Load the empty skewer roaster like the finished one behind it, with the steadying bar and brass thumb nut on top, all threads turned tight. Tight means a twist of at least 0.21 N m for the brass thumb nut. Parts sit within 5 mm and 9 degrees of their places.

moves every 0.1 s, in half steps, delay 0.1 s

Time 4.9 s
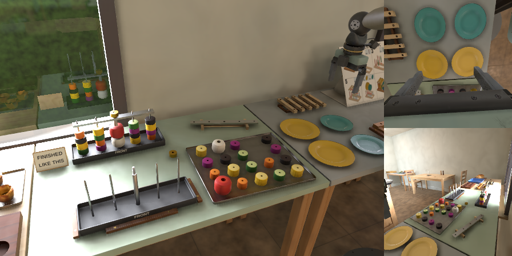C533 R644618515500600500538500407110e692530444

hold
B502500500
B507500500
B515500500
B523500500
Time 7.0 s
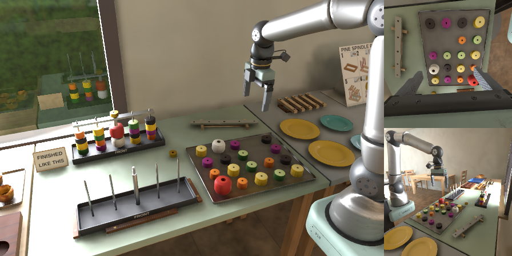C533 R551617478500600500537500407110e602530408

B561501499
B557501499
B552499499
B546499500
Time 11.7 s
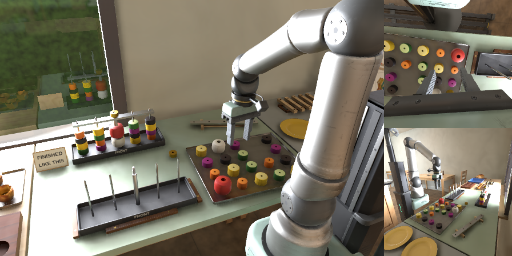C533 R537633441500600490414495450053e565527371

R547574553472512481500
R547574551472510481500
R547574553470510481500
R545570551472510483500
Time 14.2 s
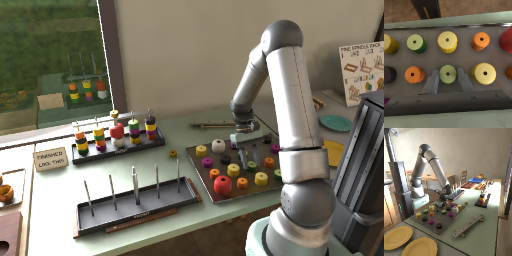C533 R555674461518586453407500463038e555552435

R500482500
R496462498
R482438492
R466422485
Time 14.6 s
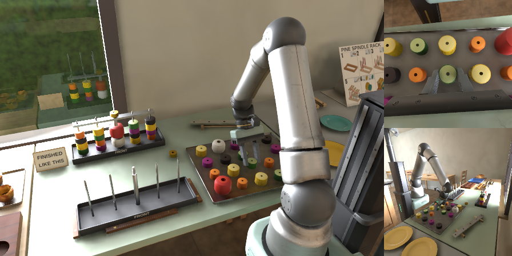C533 R554668461518586453407500464038e555549432

R447418477
R437422472500500500500
R431426470e497470448
R429430468
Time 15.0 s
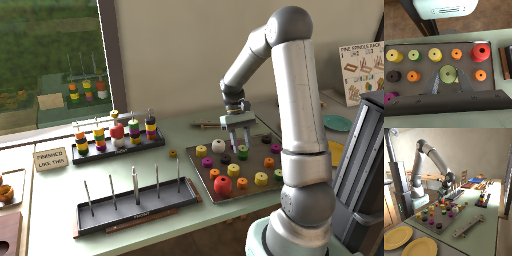C533 R542651455519587454407500463038e553541419

R425438466
R417448462
R411458460
R409466460
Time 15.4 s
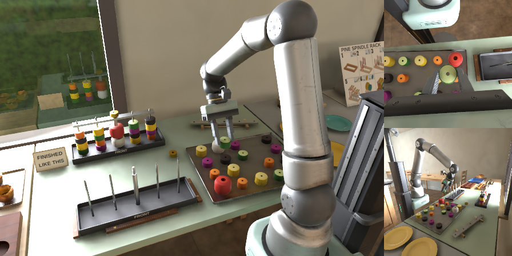C533 R525638448519587454407500463038e551536410

R407472458
R407478458
R405484458
R405488458e472510505
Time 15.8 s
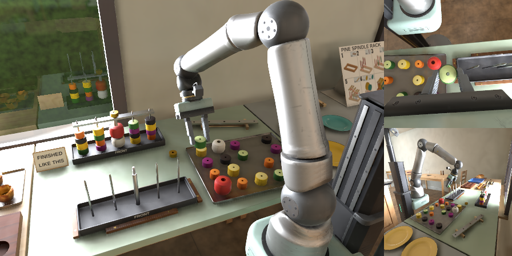C533 R504632438519587454407501463038e546536406

R403492456e470512509
R403494458
R403496456
R405498456
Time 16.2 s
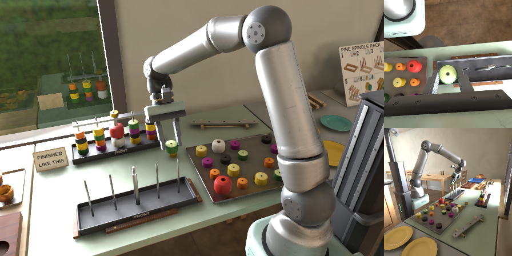C533 R482630429519587454407500463038e538539408

R405500456
R403500456
R403502458
R403502458e444536509
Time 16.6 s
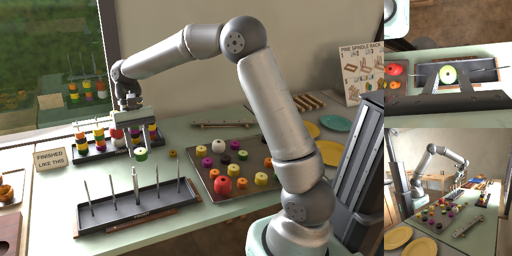C533 R461630419519586453407500463038e527544409

R403504456
R405504456
R407508458
R413510462
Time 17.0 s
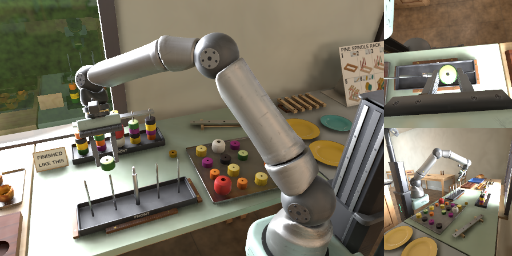C533 R439630410519587454407500463038e513553410

R433512472
R458514481
R480508490
hold
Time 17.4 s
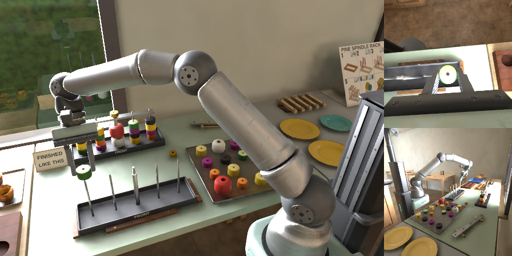C533 R427633404519586453407500463038e501562408

hold
hold
R502506500
R502512500
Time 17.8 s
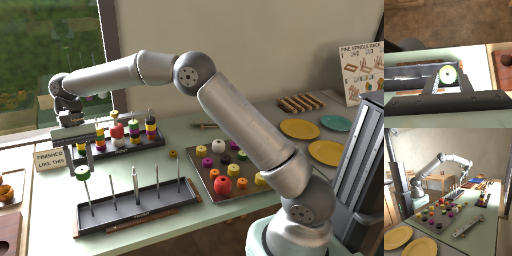C533 R426633404518587453407500463038e501563408

R500518500
R500524500
R500532500
R500540500
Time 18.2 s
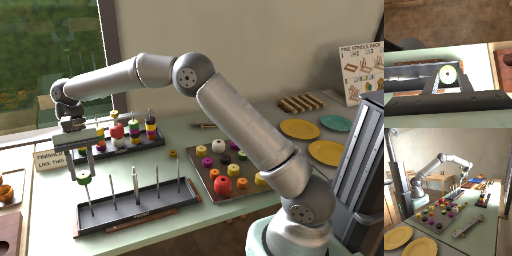C533 R427638404518587453407500463038e500564409

R500556500
R500568500e488522514
R500574500e486526516
R500574500e484528512
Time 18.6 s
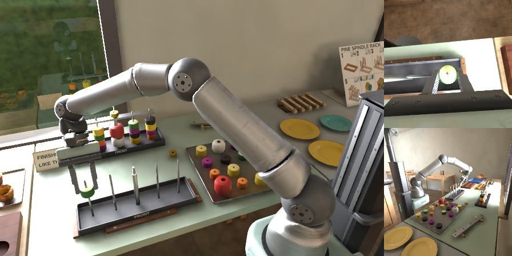C533 R427651404519586453407500463038e498567411

R500576500
R500574502
R500558502
R500540500
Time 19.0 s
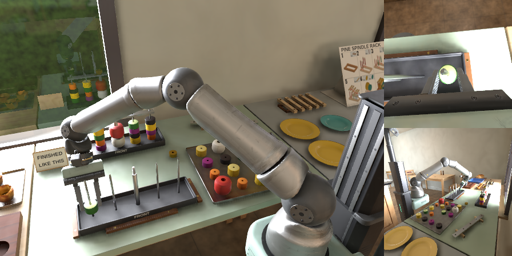C533 R427667404519586453407500463038e494574413

R500524500
R500514500500500500509
R500506500
hold
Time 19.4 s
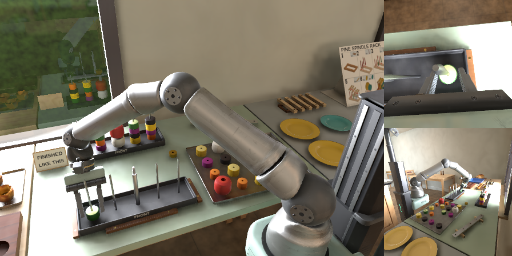C533 R427672404519586453407500463047e493577414

hold
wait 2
R496484508
R492464520
R491442534
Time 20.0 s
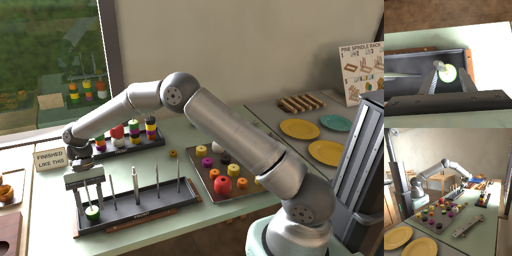C533 R426670405518586453407500463047e493577414

R495428544
R523438555
R555458561
R577480560e557454527
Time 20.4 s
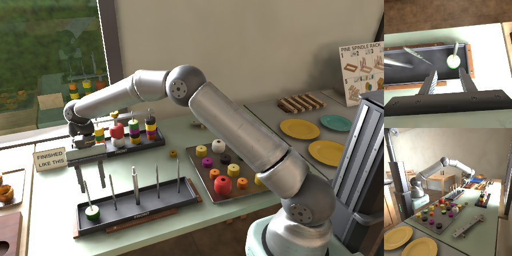C533 R429657416518587453407500463047e496573415

R587494554e559456527
R591500552e557460523
R591502552e554464519
R589502554e552468517
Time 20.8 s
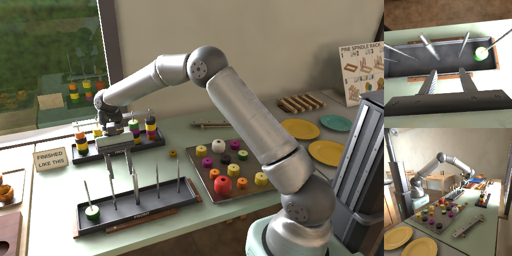C533 R448655428518586453407500463047e509564421

R589502554500500500506e550472515
R589502552e548476513
R589502552e546478513
R589502554e544482513
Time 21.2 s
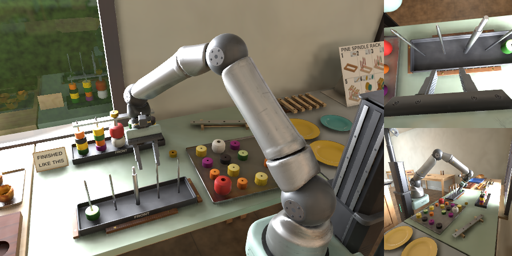C533 R468656439518587453407499464047e520557424

R589504554e542486513
R589504552e542488513
R591504552e540490513
R591504554e538492513
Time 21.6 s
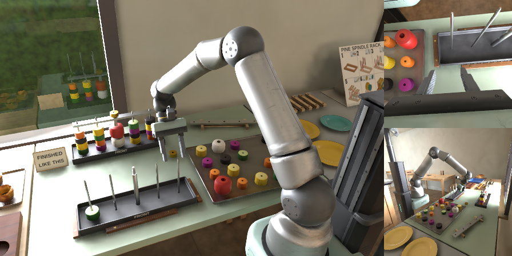C533 R488656451518586453407499464053e530554427

R589506554e538496515
R587510550e536500517
R581512548e530502519
R561514537e520506518
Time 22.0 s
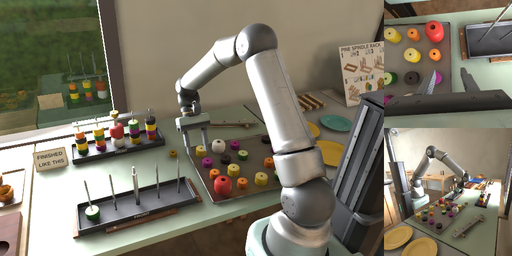C533 R508658463518586453407499464053e539553431

R539516523e512508512
R516510510e506504506
hold
hold
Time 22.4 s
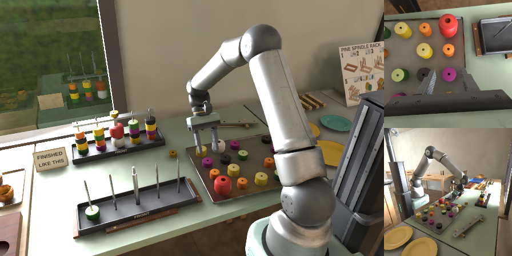C533 R515661467518587453407500464053e542554434

hold
R498520500
R498540498
R500550498
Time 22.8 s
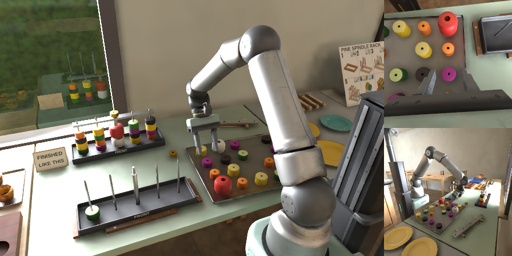C533 R515664467518586453407500463053e542555434

R500550500
R500542500
R500528500
hold
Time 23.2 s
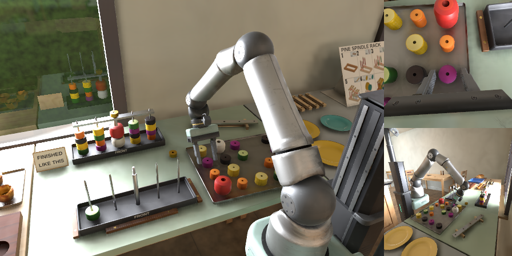C533 R515673467518586453407500463053e539560439

R500504500
hold
R500500500
R500500500500500500483
hold
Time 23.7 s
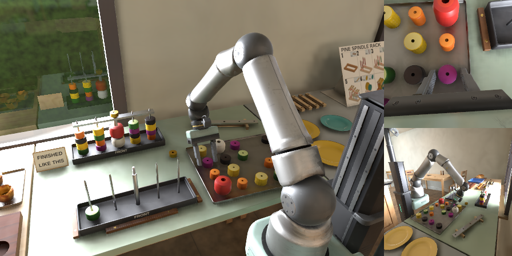C533 R515674467518586453407500464053e539561439

hold
hold
R500496500
R500482500
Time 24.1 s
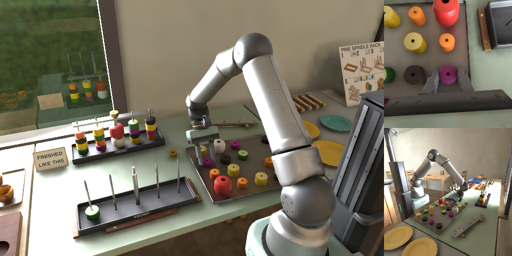C533 R515674467518586453407500463039e539561439

R498462498
R484442486
R465428473
R449426461e497464458
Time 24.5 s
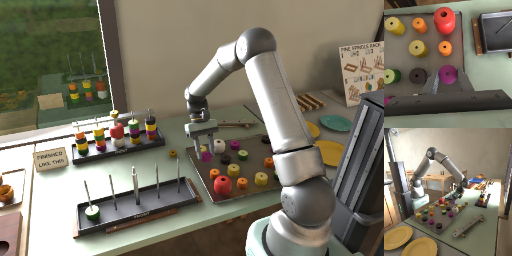C533 R512665465518587453407500464039e540556435

R441432453e495470460
R437436450e491474460
R435438450500500500500
R433440450
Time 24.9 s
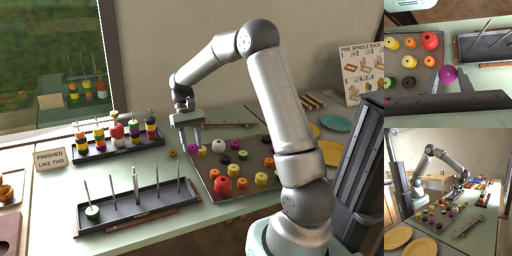C533 R499649454518587454407500463039e538549426

R431444446
R431448444
R427452444
R425460442
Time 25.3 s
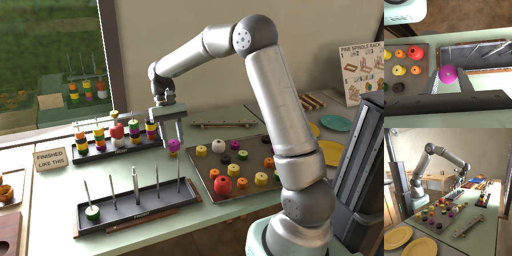C533 R484637442518587454407500463039e535545418

R423468440
R420476438e472506491
R420484438
R420492438
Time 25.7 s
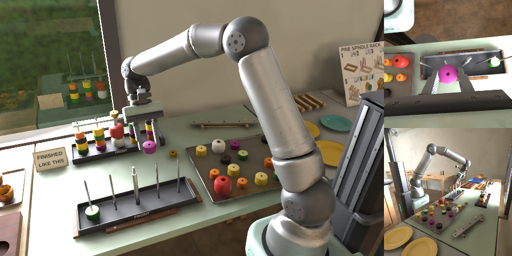C533 R466631429519587454407500463039e529545413

R418500436
R418506438
R425510442
R445514455
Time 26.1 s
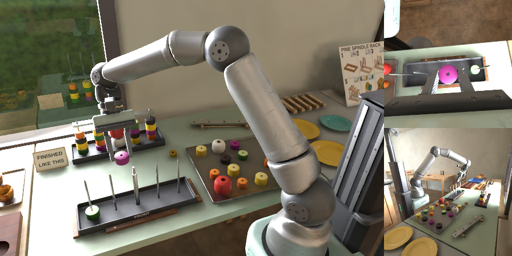C533 R448631415519587454407500463039e519550411

R467516475
R486510490
hold
R500500500
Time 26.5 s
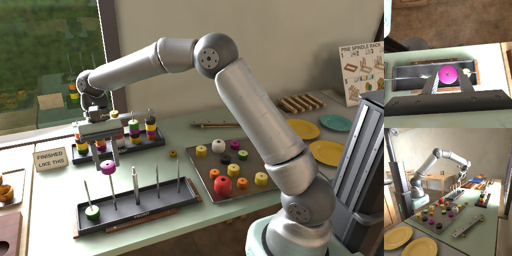C533 R442633410518587453407500464039e513553410

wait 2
R502506500
R502512500
R502518500
R502524500
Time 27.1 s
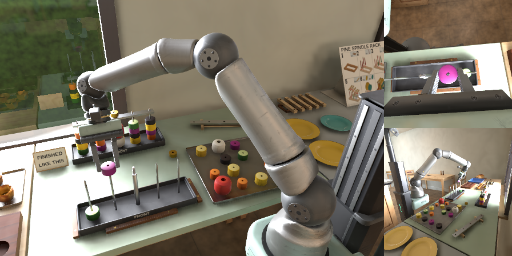C533 R442635410518587453407500464039e512553410

R500532500
R498540500
R500556500e488520516
R500568500
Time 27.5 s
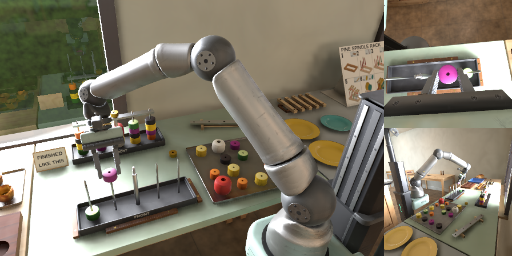C533 R442642410518587453407500463039e511555411

R500574502
R500574500
R500576500
R500572500
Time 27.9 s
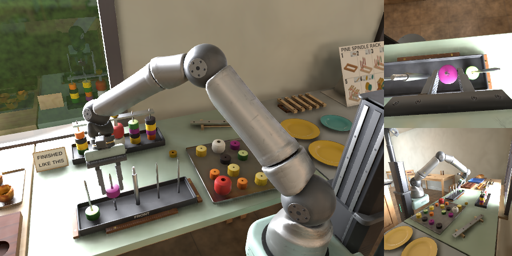C533 R442657410518587453407500463039e507561415

R500558500
R500540500
R500524500
R500514500500500500510
